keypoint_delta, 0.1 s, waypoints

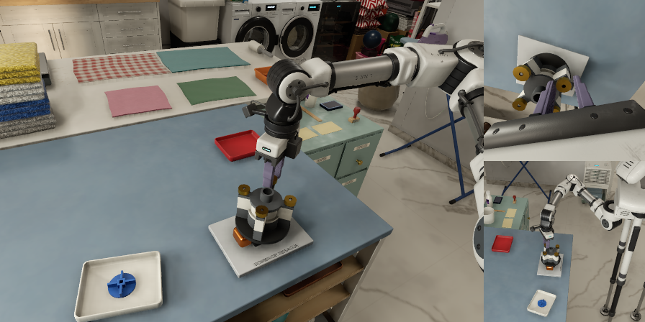R 99 439 535, 0 100 0, 51 0 86, 33. Base. Camera 582, 4 60 80, 100 -7 0

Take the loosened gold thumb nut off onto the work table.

R499500500513500531490500466 B500500500
